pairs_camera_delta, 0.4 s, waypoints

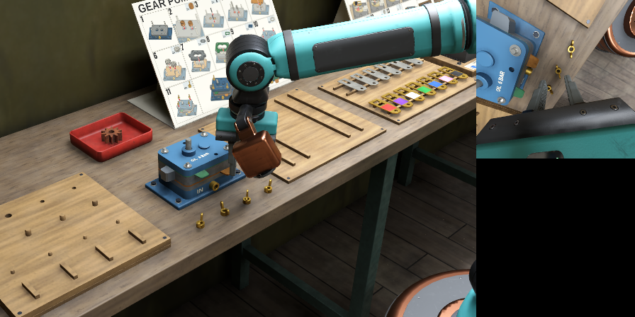R 13 21 1330, -3 85 53, 99 8 -7, 34. Camera 795, 3 -85 -53

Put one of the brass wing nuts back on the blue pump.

position x=+5 y=+30 z=+15 rotation rx=-0.5 ry=-2.1 rz=-1.5
